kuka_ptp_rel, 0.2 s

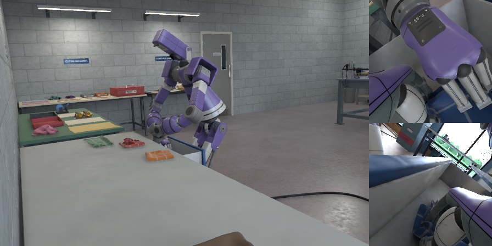R joints 46 35 -77 94 -102 36 114, 253 10 652, -4 17 -98, -17 97 17, 26, tips 15 26 125, 21 67 126, 4 67 125, -12 66 122. L joints 56 31 -79 93 -132 47 160, 337 25 653, -3 17 -98, -17 97 18, 25, tips 15 -26 124, 21 -66 125, 4 -66 125, -13 -66 121. Torso joints 445. Base. Camera 1135 1906 1257, -47 -86 -18, -87 48 -5

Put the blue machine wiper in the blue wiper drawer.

R: GRIP(23.0)
R: SET_thumb({thumb_x -0.2, thumb_y 3.0, thumb_z -0.5})
R: SET_index({index_x -0.1, index_y -1.6, index_z -0.1})
L: GRIP(22.7)
L: SET_thumb({thumb_x -0.2, thumb_y -1.6, thumb_z 0.0})
L: SET_index({index_x 0.0, index_y 1.7, index_z 0.2})
